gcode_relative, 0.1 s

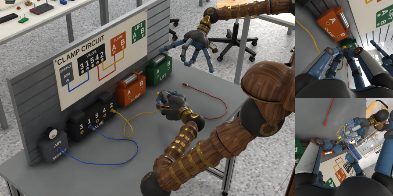R 676 -244 235, -1 81 -59, -1 59 81, 23, tips 0 -22 163, 146 0 157, 0 21 162, -146 0 158. L 684 -82 122, 91 -38 -16, 27 24 93, 0, tips 0 7 177, 7 -1 177, 2 -12 178, -12 2 178. Base. Camera -217 1160 1286, 49 -62 -61, -78 -63 0

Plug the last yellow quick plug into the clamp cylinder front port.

T1 G91 G1 X0.0 Y0.0 Z0.0 A0.0 B0.0 C0.0 S23.4
T2 G91 G1 X5.8 Y-6.0 Z-1.8 A6.7 B-0.2 C0.8 S0.0
T2 M100 (thumb) 0.0 -1.1 -1.0
T2 M100 (index) -2.1 0.0 -2.0
T2 M100 (middle) 0.0 3.0 -1.0
T2 M100 (ring) 3.1 0.0 -2.0
